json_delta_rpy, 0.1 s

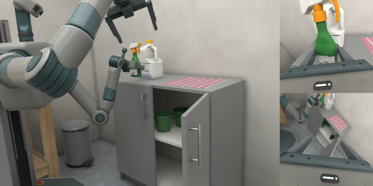R 564 -215 1107, 23 74 -64, 96 -4 29, 128. L 542 525 892, 45 85 -26, 88 -47 0, 79. Camera 573 -1174 1084, -1 98 -21, 100 0 -6

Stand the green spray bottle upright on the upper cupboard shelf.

{"left": {"position": {"x": 2.1, "y": -9.6, "z": 0.0}, "rotation": {"roll": 0.0, "pitch": 0.0, "yaw": -1.0}, "grip": 0.54}}
